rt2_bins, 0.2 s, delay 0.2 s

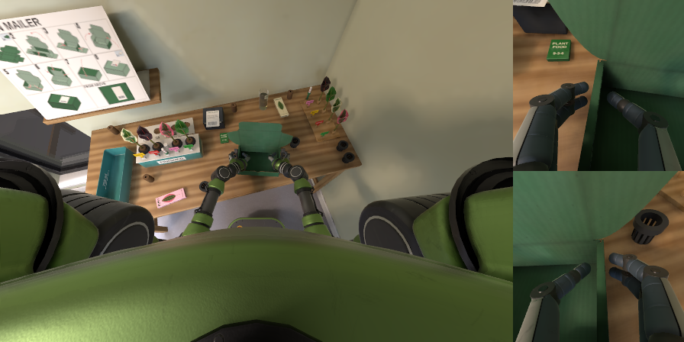R 525 -125 45, 79 -2 -62, -2 -100 1, 25, tips 0 -20 144, 12 23 147, -12 22 147. L 524 94 44, 79 2 -62, 1 -100 -2, 26, tips 0 21 144, 12 -22 147, -12 -23 147. Base. Head 0 69. Camera 88 0 910, 36 0 -93, 0 -100 0

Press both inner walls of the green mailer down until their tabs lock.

0 123 128 151 128 128 128 185 128 127 128 128 128 128 128 128 128 123 128 150 128 128 128 184 128 128 128 128 128 128 128 128 128 128 128 128 128 128
